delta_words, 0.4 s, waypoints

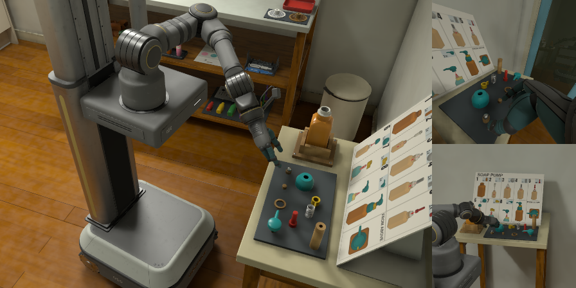R 189 747 769, 62 78 -10, -16 0 -99, 31, tips 13 9 104, 13 69 105, 5 36 62. Base. Camera 812, 2 68 74, 100 -3 0

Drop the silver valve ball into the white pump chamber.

R down 3 near 1 tipaway 0 open 1t500500500i500500500m500500500 B500500500
